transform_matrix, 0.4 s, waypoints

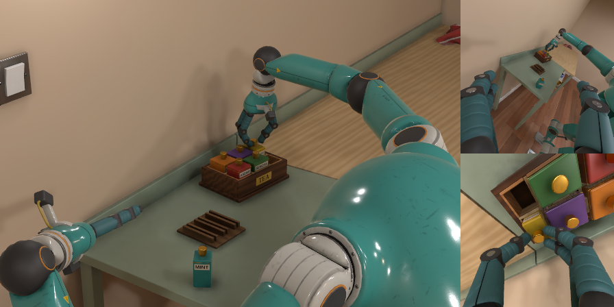R 642 -549 100, 18 -8 -98, 57 82 3, 19, tips 0 -19 146, 12 17 147, -12 18 146. L 431 283 300, 37 -89 -27, -81 -45 38, 126, tips 0 75 145, 12 -74 147, -12 -74 147. Base. Camera -337 1046 918, 50 -76 -42, -83 -56 1
right matrix: -0.803 0.568 0.182 0.642 0.563 0.822 -0.085 -0.549 -0.198 0.035 -0.980 0.100; gripper: 0.019; thumb: 0.000 -0.019 0.146; index: 0.012 0.017 0.147; middle: -0.012 0.018 0.146
left matrix: 0.463 -0.807 0.366 0.431 -0.080 -0.449 -0.890 0.283 0.883 0.382 -0.272 0.300; gripper: 0.126; thumb: 0.000 0.075 0.145; index: 0.012 -0.074 0.147; middle: -0.012 -0.074 0.147
base: 0.000 0.000 0.000

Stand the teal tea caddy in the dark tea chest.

right matrix: -0.907 0.384 0.172 0.633 0.385 0.922 -0.030 -0.518 -0.170 0.040 -0.985 0.120; gripper: 0.025; thumb: 0.000 -0.022 0.146; index: 0.012 0.020 0.147; middle: -0.012 0.021 0.147
left matrix: 0.464 -0.806 0.367 0.430 -0.080 -0.450 -0.889 0.283 0.882 0.384 -0.274 0.300
